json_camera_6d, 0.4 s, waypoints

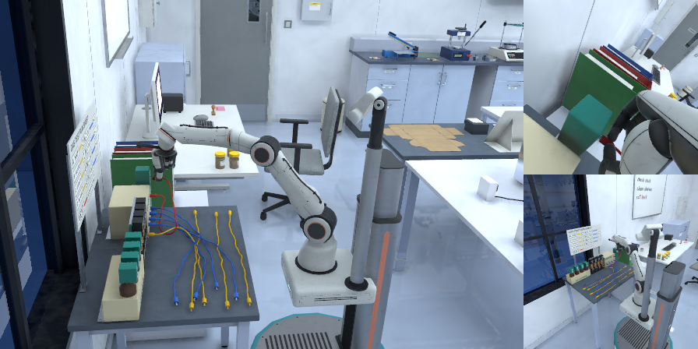R -460 22 2301, -12 92 37, -25 -39 89, 0, tips 25 52 155, 26 78 157, 10 64 89, -14 62 79, -32 60 72. Base. Camera 1109, 4 -92 -40
{"arm": {"position": [-0.460, 0.022, 2.301], "rotation": [-0.962, -0.013, -0.272, -0.246, -0.390, 0.887], "gripper": 0.000, "thumb": [0.025, 0.052, 0.155], "index": [0.026, 0.078, 0.157], "middle": [0.010, 0.064, 0.089], "ring": [-0.014, 0.062, 0.079], "little": [-0.032, 0.060, 0.072]}, "base": [0.000, 0.000, 0.000]}

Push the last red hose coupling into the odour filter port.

{"arm": {"position": [-0.461, 0.022, 2.301], "rotation": [-0.962, -0.014, -0.274, -0.247, -0.391, 0.887], "gripper": 0.000, "thumb": [0.029, 0.076, 0.141], "index": [0.030, 0.057, 0.143], "middle": [0.010, 0.064, 0.089], "ring": [-0.015, 0.062, 0.078], "little": [-0.031, 0.060, 0.071]}, "base": [0.000, 0.000, 0.000]}
